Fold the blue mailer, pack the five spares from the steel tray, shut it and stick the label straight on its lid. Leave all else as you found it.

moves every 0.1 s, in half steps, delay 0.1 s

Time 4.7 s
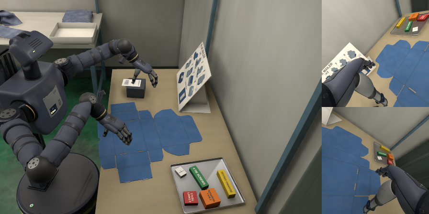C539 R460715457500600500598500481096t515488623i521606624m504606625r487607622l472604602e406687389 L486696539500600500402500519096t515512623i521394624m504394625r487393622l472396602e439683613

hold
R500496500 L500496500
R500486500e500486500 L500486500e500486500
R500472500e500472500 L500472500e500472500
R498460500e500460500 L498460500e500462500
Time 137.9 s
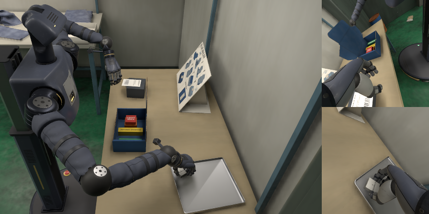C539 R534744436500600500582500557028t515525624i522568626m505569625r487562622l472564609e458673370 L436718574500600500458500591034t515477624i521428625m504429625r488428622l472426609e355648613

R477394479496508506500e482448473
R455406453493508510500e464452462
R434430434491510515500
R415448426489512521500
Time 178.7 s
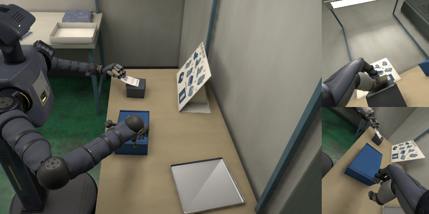C539 R482713450501600500509500600032t516523624i521570625m504570626r487570621l472572609e430662367 L449721594581544462453588502000t515458624i521448625m505446625r488447621l473449609e327702597

L508434464498500500500
L524448439
L541470420498498500500
L552488411496498500500
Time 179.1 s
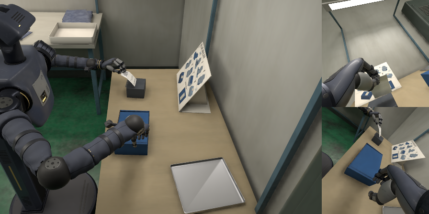C539 R482713450501600500509500600032t516523624i521570625m504570626r487570621l472572609e430662367 L452709585581544462453588501000t515458624i521448625m505446625r488447621l473449609e325698598

L554494407496498500500
L554494407496498500500
L554492407
L552492405496498500500
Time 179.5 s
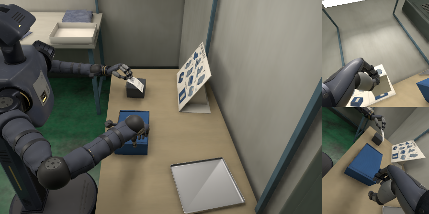C539 R482713450501600500509500600032t516523624i521570625m504570626r487570621l472572609e430662367 L465707563582543462453588497000t515458624i521448625m505446625r488447621l473449609e337711594

L548494403
L536494398498498500500t502493498
L521496395498500500500
L503498392498500500500
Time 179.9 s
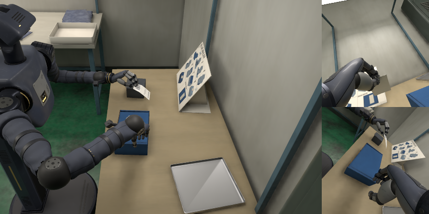C539 R482713450501600500509500600032t516523624i521570625m504570626r487570621l472572609e430662367 L473706544582542462453588495000t515459624i521448625m505446625r488447621l473449609e347721587

L491498391t501491497i499507498
L485498391498500500500
L485500393498500500500e504540410
L483500393498500500500e500534406
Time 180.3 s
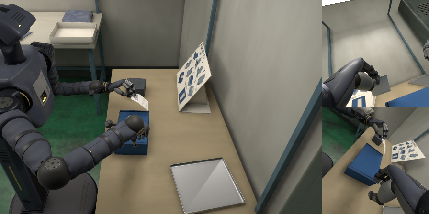C539 R482713450501600500509500600032t516523624i521570625m504570626r487570621l472572609e430662367 L471705521583542462453588494000t515459624i520448625m505446625r488447621l473449609e351732570

L483500393e496528400
L484504403498500500500e490520401
L485510417e483510413
L488520443e478502436
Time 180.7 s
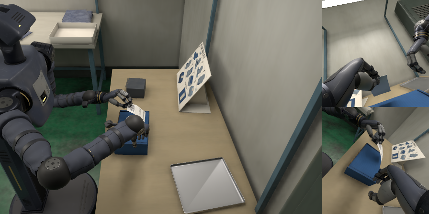C539 R482713450501600500509500600032t516523624i521570625m504570626r487570621l472572609e430662367 L468706500583541462453588492000t515459624i520448625m505446625r488447621l473449609e350738549

L492532471e474498462
L493538492e473496478
L490540499e471494486
L488540501e471494486
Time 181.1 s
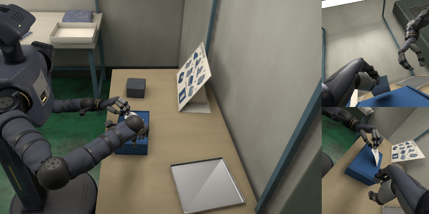C539 R482713450501600500509500600032t516523624i521570625m504570626r487570621l472572609e430662367 L466713494583541462453588492000t515459624i520448625m505446625r488447621l473449609e344738538

L488542499e471494484
L488542499
L490542501
L494532502
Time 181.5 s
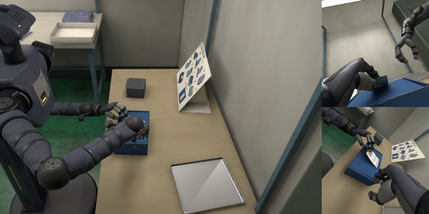C539 R482713450501600500509500600032t516523624i521570625m504570626r487570621l472572609e430662367 L463723494583541462453588492000t515459624i520448625m505446625r488447621l473449609e337736535

L498514500
hold
hold
R502506528t499499501i500502501m500502500r500502500l500502500 L498506500
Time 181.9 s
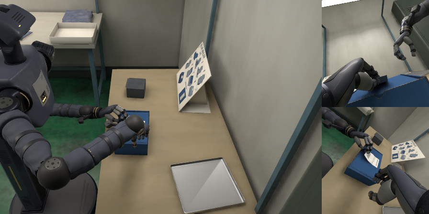C539 R482713450501600500509500600032t516523624i521570625m504570626r487570621l472572609e430662367 L463725494583541462453588492000t515459624i520448625m505446625r488447621l473449609e337736534

R504514558 L498512500
R507522587i500501500 L498514502
R508524603 L498512502
R507526613 L500508502
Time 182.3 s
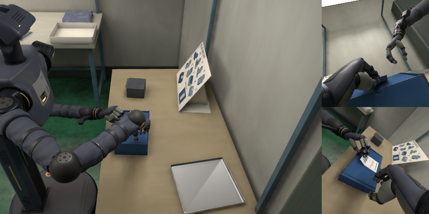C539 R483717464500600500509500600034t515522625i521571626m504572626r487572621l472574609e436663374 L462727494583541462453588492000t515459624i520448625m505446625r488447621l473449609e336736534

R507526613 L500504502t502491497i500507497l500501500
R506528601
R505530582
R502530562
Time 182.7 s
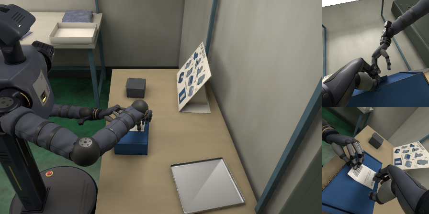C539 R484723486500600499509501600034t515522625i521571625m504572626r487572621l472574609e446666391 L462728494583541462453588492000t515459624i521449625m505446625r488446621l472450609e336736533

R499530544
R500526524
R501522508
R500520500
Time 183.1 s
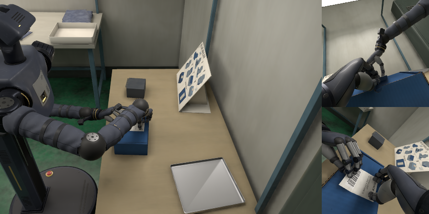C539 R484728494500600500509500600035t515521625i521571625m504572626r487572621l472574609e449669400 L462728494583541462453588493000t515459624i521449625m505446625r488446621l473450609e336736534

R498524498t500501499
R500526498
hold
Rt500503500i501502501
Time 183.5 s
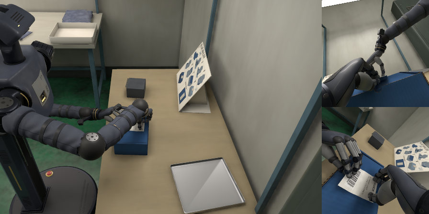C539 R484728495501600500509500600036t515519624i521571625m504571625r487572621l472574609e449669401 L462728494583541462453588493000t515459624i521449625m505446625r488447621l473450609e336736534

R500520496t500502500i500501500
R498508496t500506500i500499500m499500500
R498494496t500509499i500497500m500499500
R490484497
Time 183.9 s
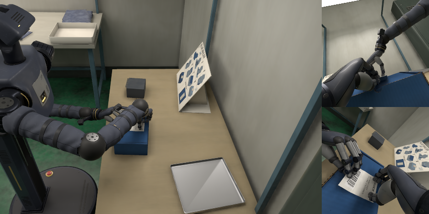C539 R484728494501600500509500600034t515522624i521570625m504571625r487572621l472574609e449669400 L462728494583541462453588492000t515459624i521449625m505446625r488447621l473450609e336736534

R482478499t500498500i500502500m500501500
R470486500
R464498500e497488486
R472508498e497492488 Lt500491497m499502499
